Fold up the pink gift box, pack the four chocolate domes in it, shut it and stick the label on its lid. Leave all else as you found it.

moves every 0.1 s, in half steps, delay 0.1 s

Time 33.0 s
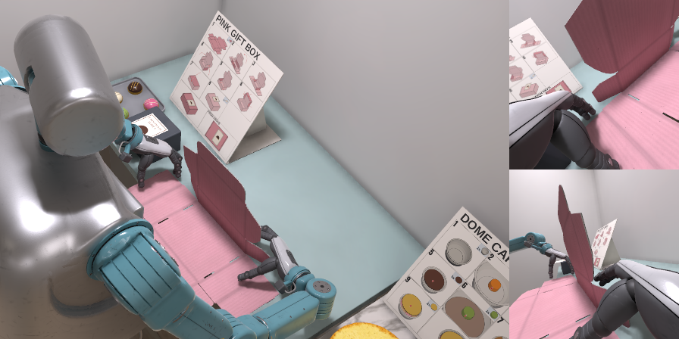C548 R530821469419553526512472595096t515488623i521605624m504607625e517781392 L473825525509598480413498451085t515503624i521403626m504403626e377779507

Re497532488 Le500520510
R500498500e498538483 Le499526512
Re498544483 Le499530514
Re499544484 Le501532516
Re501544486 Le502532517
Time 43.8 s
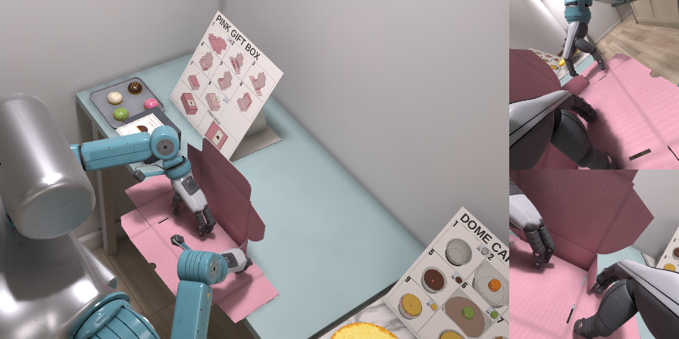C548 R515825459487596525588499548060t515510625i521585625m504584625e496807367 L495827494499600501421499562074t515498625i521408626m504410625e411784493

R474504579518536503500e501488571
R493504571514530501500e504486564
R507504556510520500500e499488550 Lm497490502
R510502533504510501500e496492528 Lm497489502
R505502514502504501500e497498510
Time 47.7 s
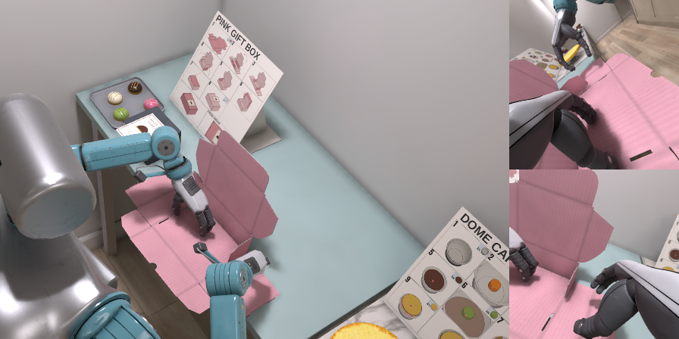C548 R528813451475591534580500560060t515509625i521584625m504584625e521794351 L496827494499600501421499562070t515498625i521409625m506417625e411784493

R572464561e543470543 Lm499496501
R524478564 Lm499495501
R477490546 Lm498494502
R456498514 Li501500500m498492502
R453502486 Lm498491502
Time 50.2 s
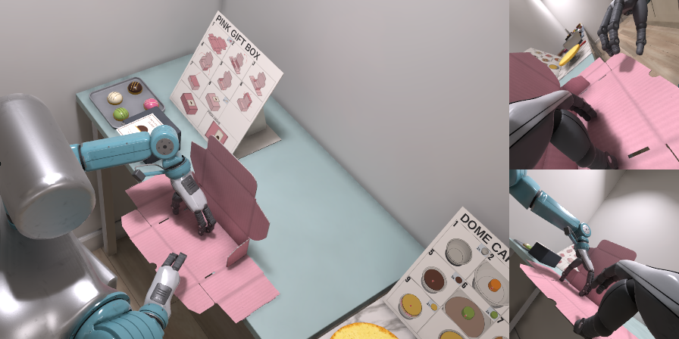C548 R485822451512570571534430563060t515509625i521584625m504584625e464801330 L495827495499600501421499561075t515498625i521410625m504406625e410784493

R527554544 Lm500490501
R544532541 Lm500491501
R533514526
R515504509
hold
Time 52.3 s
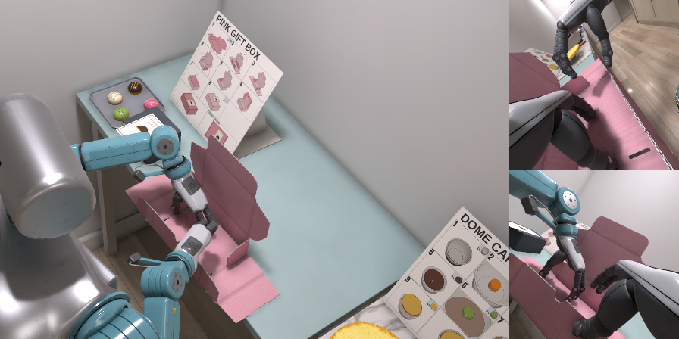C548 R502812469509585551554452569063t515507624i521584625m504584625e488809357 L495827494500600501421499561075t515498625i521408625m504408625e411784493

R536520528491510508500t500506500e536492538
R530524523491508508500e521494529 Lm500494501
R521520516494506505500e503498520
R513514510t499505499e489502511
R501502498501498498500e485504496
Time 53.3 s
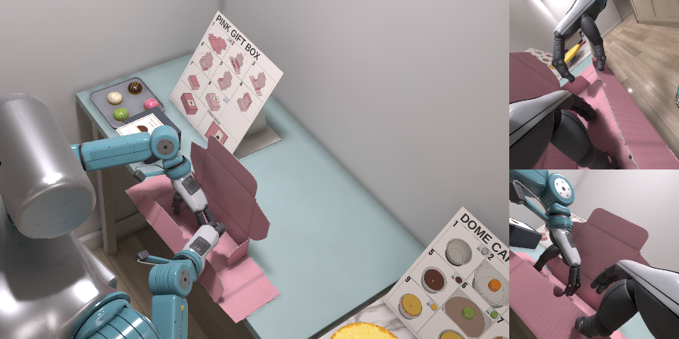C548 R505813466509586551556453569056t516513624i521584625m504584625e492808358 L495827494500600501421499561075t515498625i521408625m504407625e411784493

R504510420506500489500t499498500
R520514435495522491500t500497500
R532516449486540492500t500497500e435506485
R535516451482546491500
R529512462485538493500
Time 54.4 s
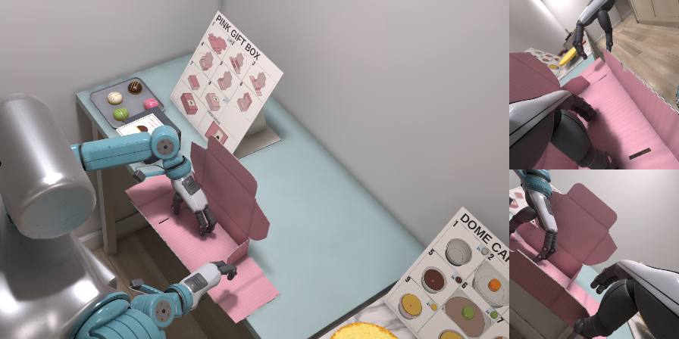C548 R512817443532587537567451556059t515510625i521584625m504584625e477807341 L495827494500600501421499561075t515498625i521408625m504408625e411784493

R534490531504492501500
R539486545507484501500
R532486553509476502500
R517488563508464509500
R503492568507458518500t501501500e603480527
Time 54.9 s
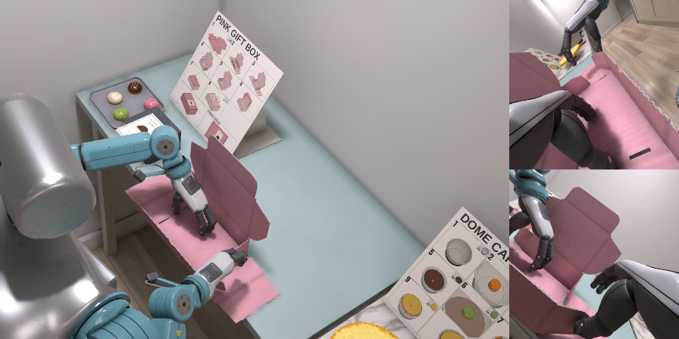C548 R518814452527586544561449560061t515509625i521584625m504584625e488807346 L495827494500600501421499561075t515498625i521408625m504408625e411784493

R482492562503460522500e594476532
R462494552500464526500 Lm499495501
R446500537496474528500
R440506522493484525500
R443514509494490521500
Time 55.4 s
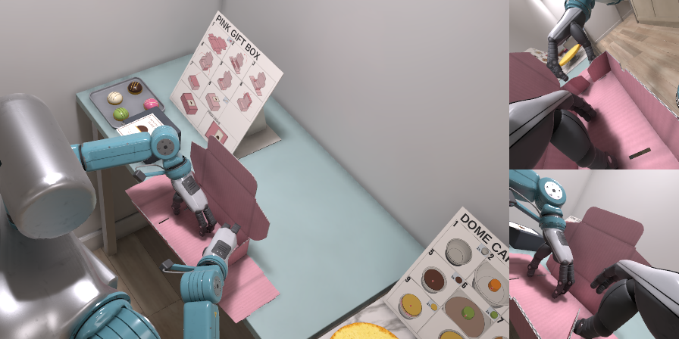C548 R511812467495587550548458577060t515509625i521584625m504584625e507803354 L495827494499600501421499561075t515498625i521408625m504408625e411784493

R453518499495492516500
R472516496497496510500 Lm500496502
R494506501499500502500
R529492502502504491500
R560482501506508482500
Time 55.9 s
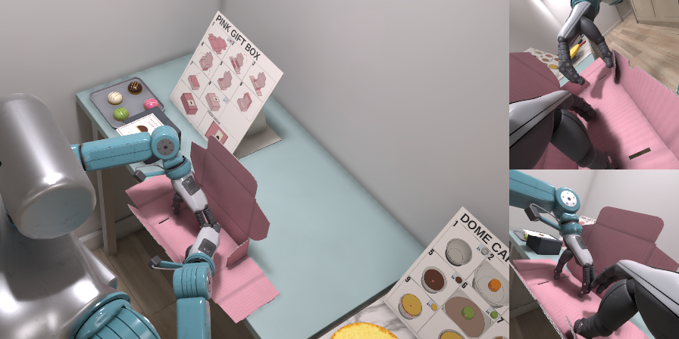C548 R501815467482587546548467581060t515510625i521584625m504584625e505804356 L495827494499600501421499561075t515498625i521408625m504408625e411784493

R576486490508512476500
R571496479508512476500
R545502481505508484500
hold
R504502501
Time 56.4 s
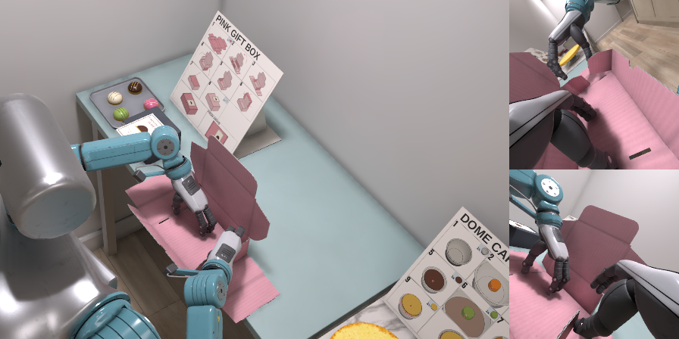C548 R516813464501586552548454575060t515510625i521584625m504584625e507802351 L495827494499600501421499561075t515498625i521408625m504408625e411784493

hold
hold
R496508472503522492500t500494500i500506500m500506500
R491514443507546485500t500492500i500507500m500508500
R489516429507558481500i500506500e332530459 Lm499496503
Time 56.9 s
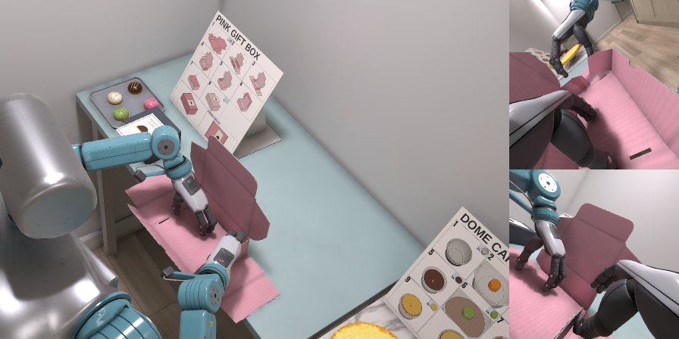C548 R516814461510585552553451569066t515507625i521588625m504587625e503804349 L496827494499600501421499561075t515498625i521408625m504408625e411784493

R493516427507560481500e349510467
R495520428506558479500e389496470
R497524432506554482500e437492474 Lm500496502
R510538445505538486500e477492474
R526554460503520492500 Lm500495501
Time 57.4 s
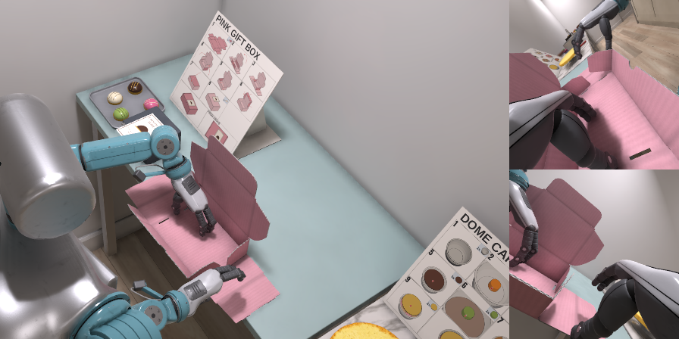C548 R516818442547577543570437534075t515502625i521592625m504592625e471806340 L495827494500600501421499561075t515498625i521408625m504408626e411784493

R537556478
R541544496
R543522516
R540504526
R527478518500498500500
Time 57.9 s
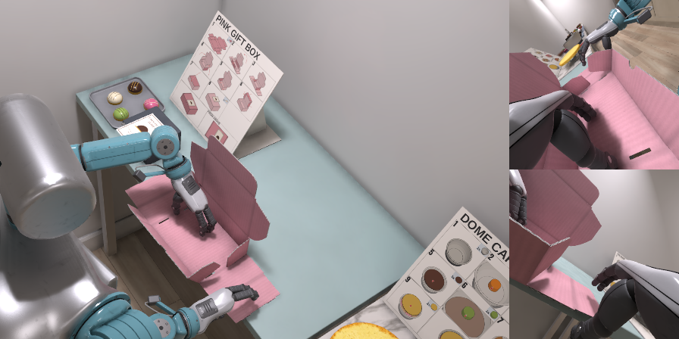C548 R526828440551575541570435530075t515502625i521592625m504592625e474806338 L495827494500600501421499561075t515498625i521408625m504408625e411784493

R512460504502496501500
R502444501506494502500
R498438506508492503500e522496492
R491434515509490505500t500502500
R484436523511488506500
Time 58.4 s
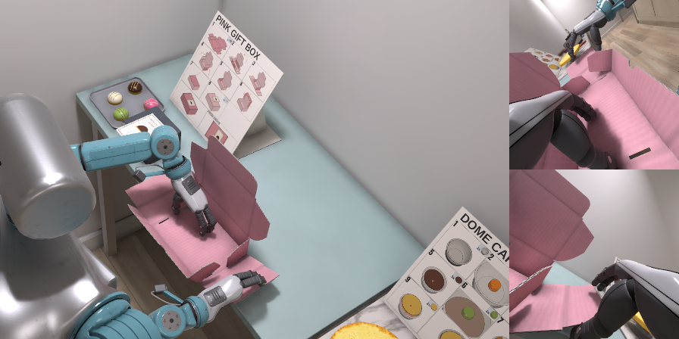C548 R527816442548574547570435531076t515501624i521592625m504592625e478806339 L495827494500600501421499561075t515498625i521408625m504408625e411784493

R474442533511488506500 Lm499496501
R469450540509488505500
R467462543509490505500
R470476542509490505500t500501500
R475496536508492503500e501506521
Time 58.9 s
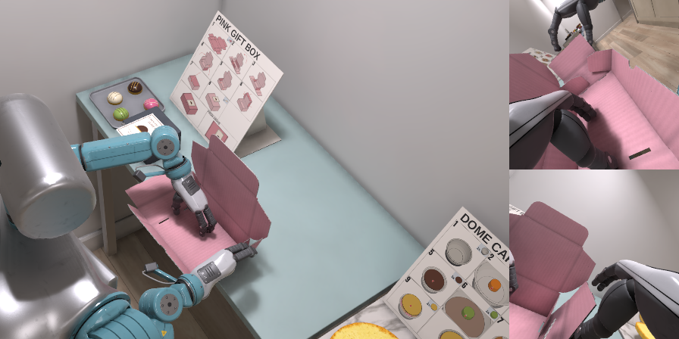C548 R520802451539571558570436532075t515502624i521592625m504592625e480808345 L495827494499600501421499561075t515498625i521408625m504408625e411784493

R480516525506494502500e511502509 Lm500496502
R486532512e506498495
R487540500499494502500
R478542486495476504500
R470538474491458505500t501499500
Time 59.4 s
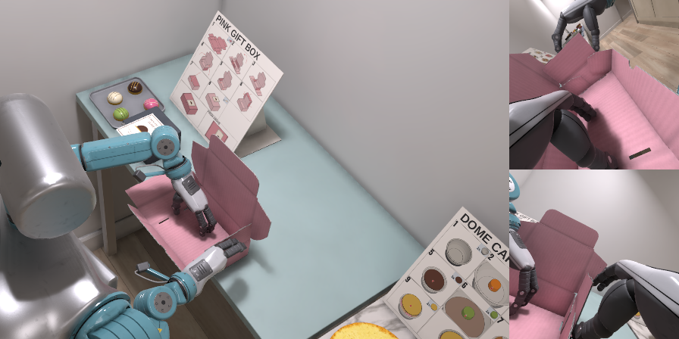C548 R514808455534571562568436535074t514503624i521592625m504592625e481808346 L495827494499600501421499561075t515498625i521408625m504408625e411784493

R461532465492466504500
R454526465498492503500e485486453
R454518485508532506500e414510504
R463510509518562509500e385526558
R475500516517550508500e418520560
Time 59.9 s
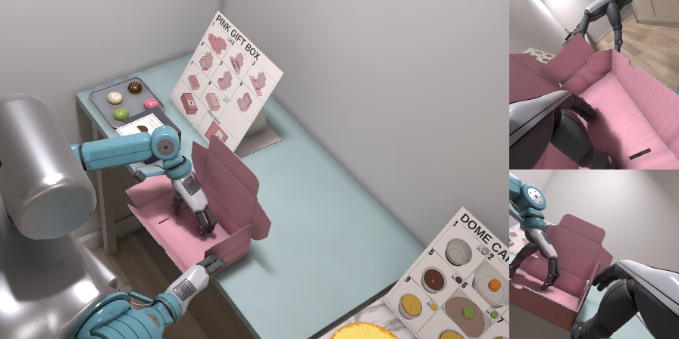C548 R503815448529572563570439537075t515502624i521592625m504592625e481804334 L495827494499600501421499561075t515498625i521408625m504408625e411784493

R490496510509522502500
hold
hold
Ri501499500
R507498508501502498500e508502509
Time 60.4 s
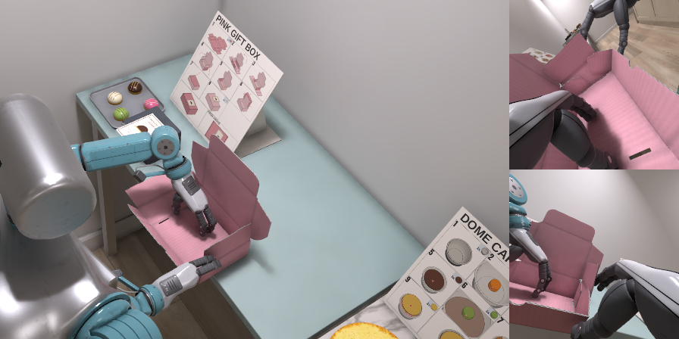C548 R501814450538569562576439521075t515502624i521592625m504592625e470807342 L495827494499600501421499561075t515498625i521408625m504408625e411784493

R518490519505506494500e523508526 Lm500496502
R528484529506504489500e537510534
R530482530505498486500e540506526
R522486527503486487500
R507492523495472486500
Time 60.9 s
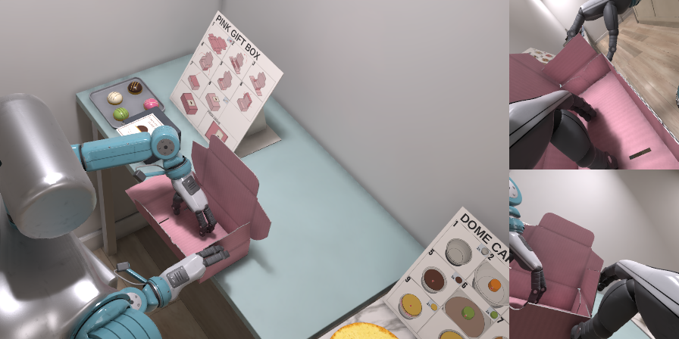C548 R507811455543563565571432518075t515501624i522591625m504592625e476808347 L495827494499600501421499561075t515498625i521408625m504408625e411784493

R494498524487470490500i499500500
R488502529480478497500
R487506536468488506500i500501500
R489510540457496513500t501502501e504510574
R493516542451500521500e523506598 Lm500496502
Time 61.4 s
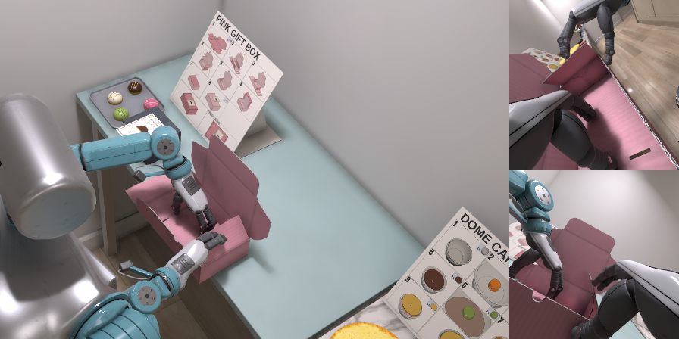C548 R505811462533573559564436543077t514500624i520592625m504592625e485808350 L495827494499600501421499561075t515498625i521408625m504408625e411784493

R496520538445502526500t501503501e543494614
R501522531444504527500t501502500i501499500e543484614
R504522521444502523500t501507501i500496501m500498500e537476602
R504518511457500517500t501508501i500495501m500497500e524480574
R504512505475500509500e511490539
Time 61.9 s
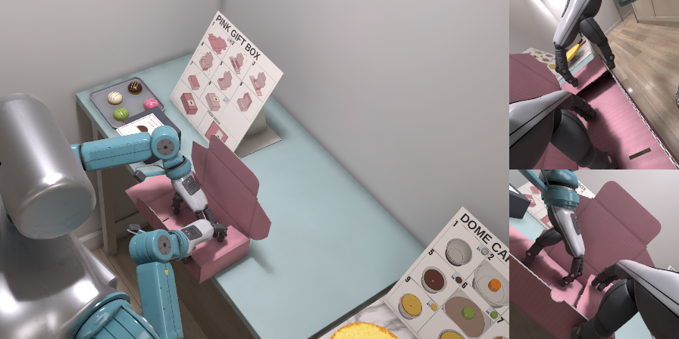C548 R503816468517597519574475563075t514501625i521590626m504592625e493806376 L495827494500600501421499561075t515498625i521408625m504408625e411784493

Rt501507500i500497500
Rt501508500m500497500
Rt501509500i500497499m500496500
R501504498499498502500t501509500
R486506476491472508500t501507500i500500499
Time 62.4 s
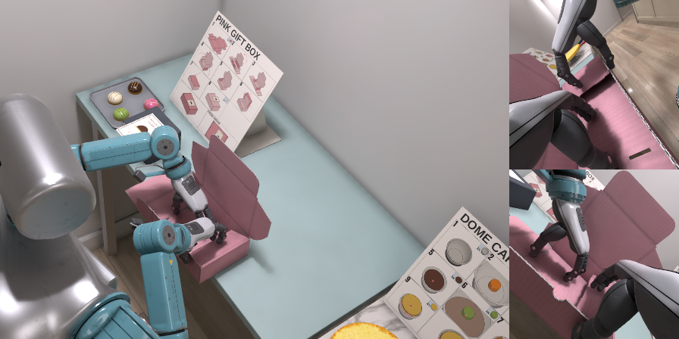C548 R503817468515598512574481565070t515503624i521585626m504590625e495805381 L495827494500600501421499561075t515498625i521408625m504408625e411784493

R470506454482440517500t500504500i500502500m500498500e554494450
R482508445483414512500t500499500i500505500m500501500e589480427
R505508454491402505500t500494500i500506500m500502500e609462418
R526510470493396502500t500494500i500505500m500502500
R524506486496430502500
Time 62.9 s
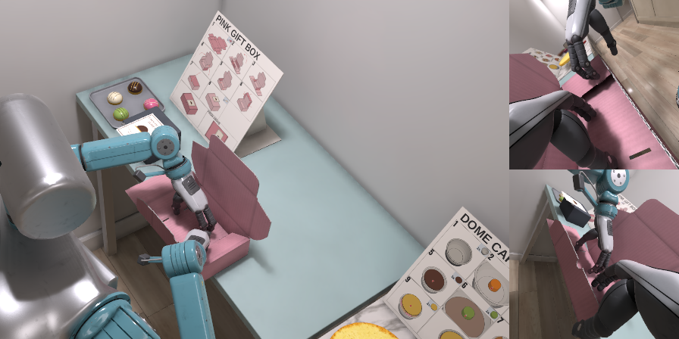C548 R500818457503600507520493598071t515505625i521590625m504592625e511801368 L495827494500600501421499561075t515498625i521408625m504408625e411784493

R515502497498472503500
hold
hold
R502502501500500500500 L502502501500500500500m499496502
Rm500499501
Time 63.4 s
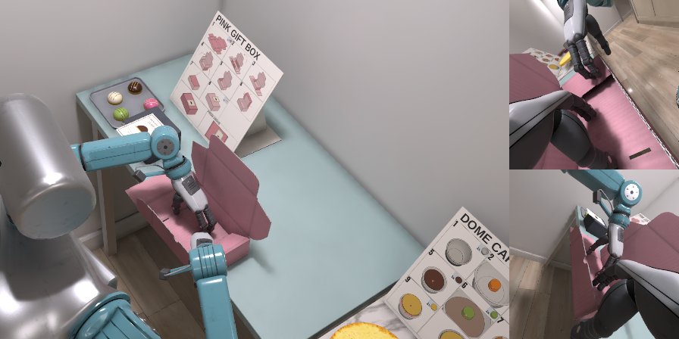C548 R502818456500600506497494600075t515502625i521591625m504593625e521795363 L495827494500600501421499561075t515498625i521408625m504408625e411784493

hold
Rm499499501
Lm500499500
hold
R507502498499488502500m500499500 L497510500501500506500m500500499
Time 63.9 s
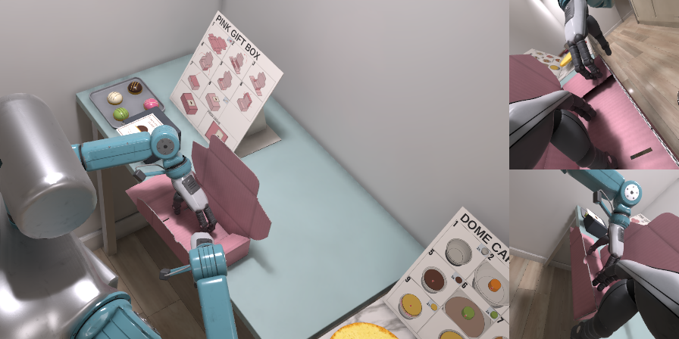C548 R502818456500600506497494600075t515502624i521591625m504592626e521795363 L496827494501600501421500561076t515498625i521408625m504406627e410784493

R514502495499470502500m500499499 L493522499503500510500
R524506498494448501500 L490526500504498511500m500501499
R530508503491428498500 L489524501503498510500
R534512511493428499500 Lm501502501
R534518518496442499500 L492524501
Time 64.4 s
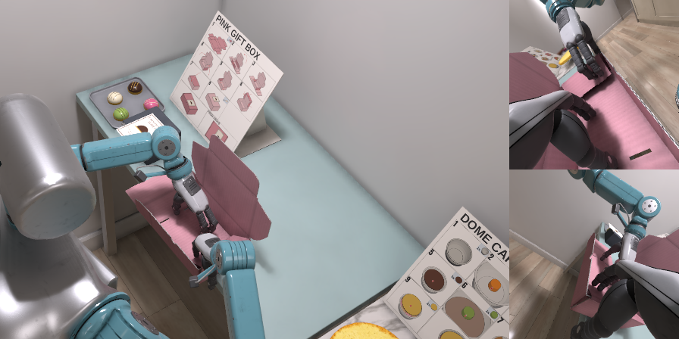C548 R507819456499600502457498590075t515502624i521591625m504592625e529788365 L496827494499600502421498561077t515498625i521408625m503405624e411784493

R524518518497464498500 L492524501m501504502
R511510511498484499500
R503504502 Lm502505502
hold
Lm502505502
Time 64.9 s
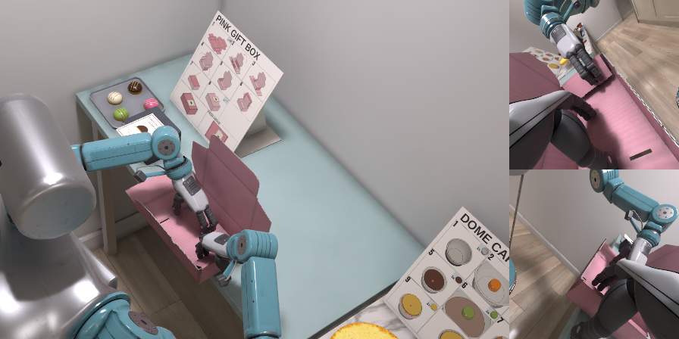C548 R511822458499600500438500578075t515502624i521592625m504592625e532784371 L496827494499600501421499561076t515498625i521408625m504406624e411784493

Lm501506502
hold
Rm500500501
R500504500 Lm502507502
hold
R502502501
Lm501507502
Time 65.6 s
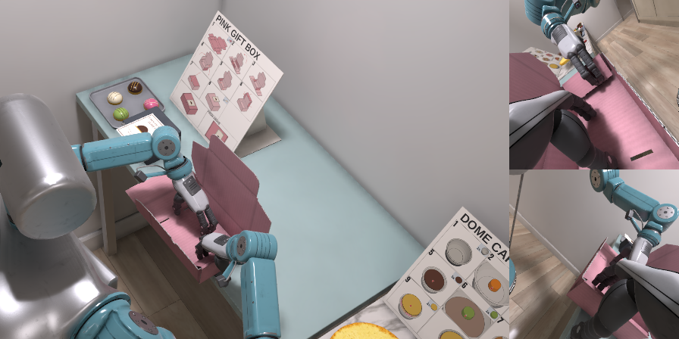C548 R511822458500600500438500578075t515502624i521592625m504592626e532784371 L496827494499600501421499561076t515498625i521408625m504406625e411784493

Rm501499500 Lm501508502
Rt501509500i500491500m500501499
Rt503521501i501488501
Rt502519501i500495500m500495500 Lm501508502
Rt501517500i500489500m500490500
Rt501516499i502494502m499495503 Lm501509502
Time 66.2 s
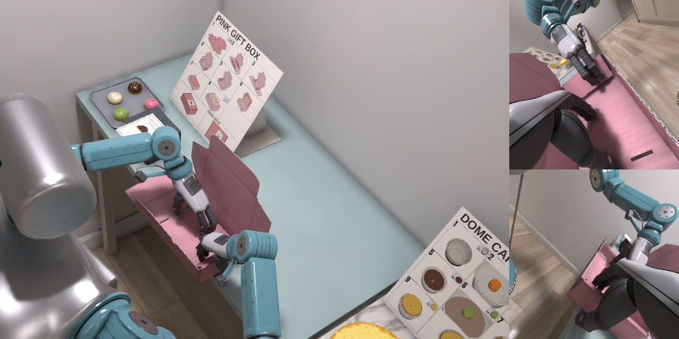C548 R511822458500600500438500578052t518520626i522585626m504590625e532784371 L496827494500600501421499561076t515498625i521408625m504407625e411784493

Rt501513499i503495502m499494503
Rm499494502
Ri501499500m500493501
R500502500m500492501
Ri501498500m500493501
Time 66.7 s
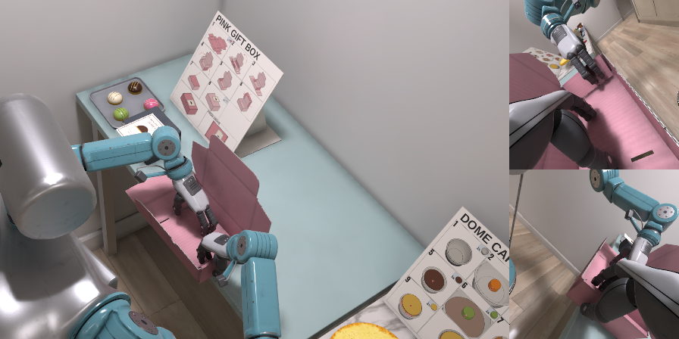C548 R511822458500600500438500578031t519535625i524580628m503580629e532784371 L496827494500600501421499561075t515498625i521408625m504407625e411784493

Rm500492500
Rm500491499 Lm501509502
Rm500492499
hold
hold
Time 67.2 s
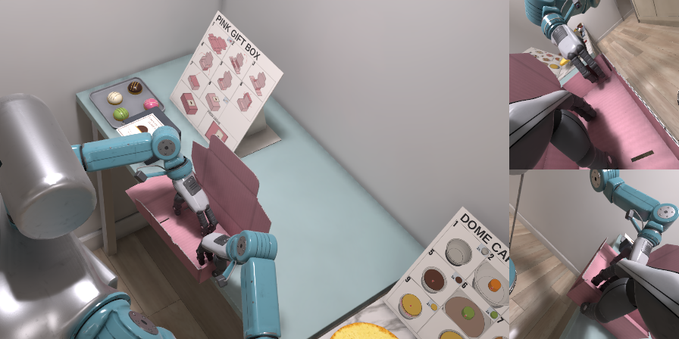C548 R511822458500600500438500578025t519535624i525578628m503572629e532784371 L496827494500600501421499561075t515498625i521408625m504408626e411784493

Lm502509501
Rt496502500i496483498m501490496
Rt496503500i496482498
Rt497503500i497485498 Lm501509501
Rt499504500i499495499
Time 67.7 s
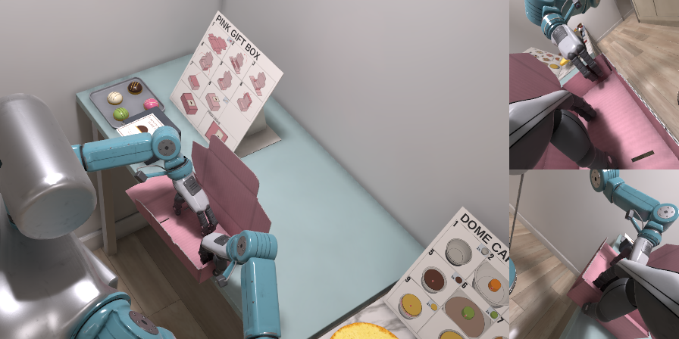C548 R511822458500600500438500578012t515537625i522564626m504564626e532784371 L496827494500600501421499561075t515498625i521408625m504408626e411784493

Rt500504500i499498499
Rt500501500i500497499
Rt501508497i500491497m501495498
Rt502518492i499484495m501491497 Lm501509501
Rt503527487i498479492m501488495
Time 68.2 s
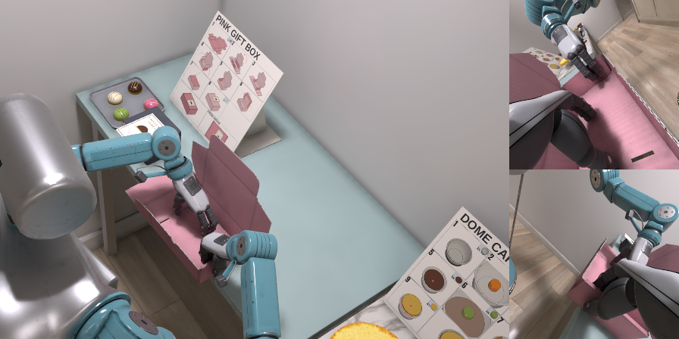C548 R511822458500600500438500578007t515540624i522561626m504562626e532784371 L496827494500600501421499561075t515498625i521408625m504408625e411784493

Rt503524488m500491496
Rt503523488 Lm501509501
hold
Ri501483493
hold
L488512503m502508501
L491482498
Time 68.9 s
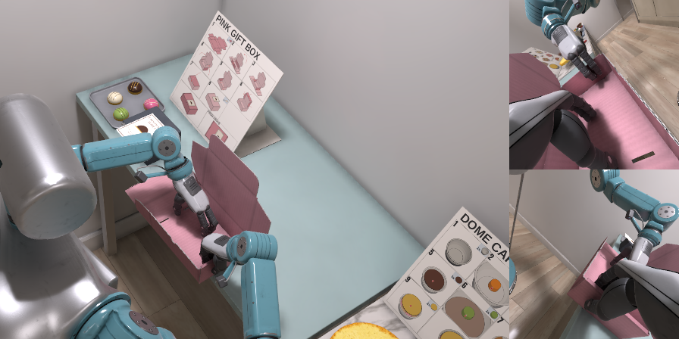C548 R511823458500600500438500578001t515543623i522558625m504559625e532784371 L496827494499600501421499561075t515498625i521408625m504409625e411784493

L501452493503502510500
L518426483504506505500m500499500
L532426472504512508500m499494499
L546438460507520511500m498493499
L555450454510524513500
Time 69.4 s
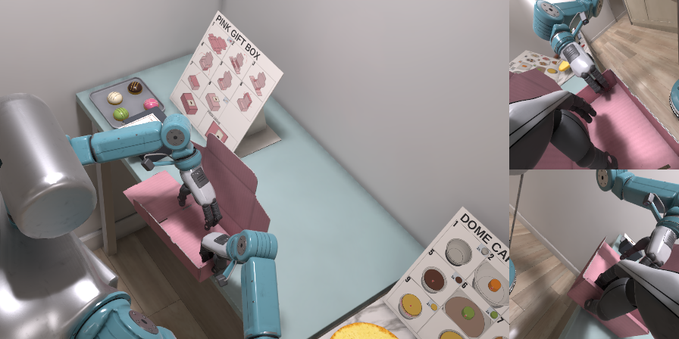C548 R511822458500600500438500578001t515543623i522558625m504559625e532784371 L500813490493600505425492565073t515498625i521408625m505412626e417779495

L558458451510526513500
L554470450507522511500m500499500
L548492451505514506500e559460470
L535508461e535474481
L517510481500502500500
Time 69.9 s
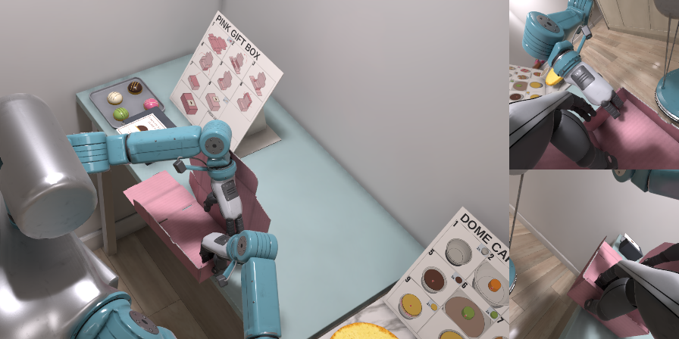C548 R511822458500600500438500578001t515543623i522558625m504559625e532784371 L513806477485598514439480577075t515498625i521408625m504409625e437766488

hold
hold
hold
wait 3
R500498500
hold
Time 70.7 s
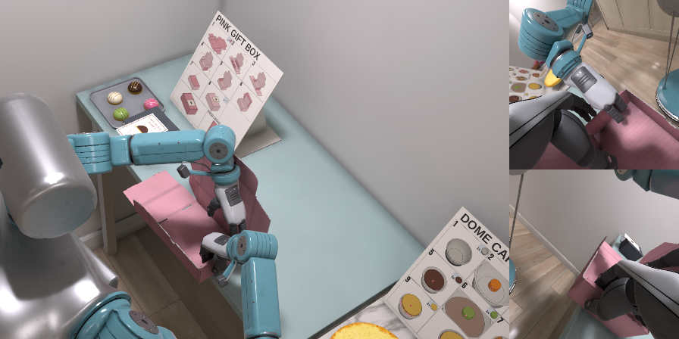C548 R511822458500600500438500578001t515543623i522558625m504559625e532784371 L514807476486598513439481577075t515498625i521408625m504409625e439764487

hold
hold
L500508500500498500500
L497516500500496500500e494502505
L496518502500496500500e493500509
L498516503e494498508
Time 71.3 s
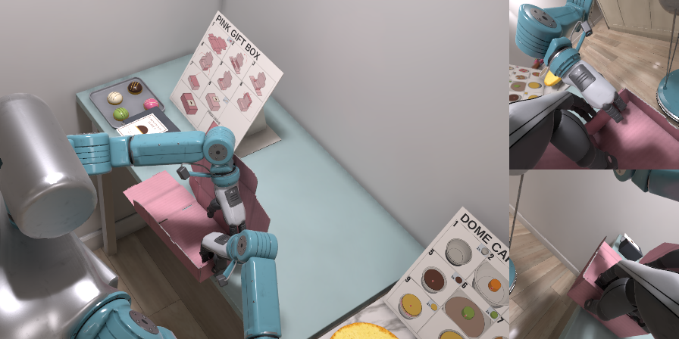C548 R511822458500600500438500578001t515543623i522558625m504559625e532784371 L514808476486598513438481576075t515498625i521408625m504408625e439765487

R500500500 L496520505
L495522506
Lm499498502
hold
L495518506
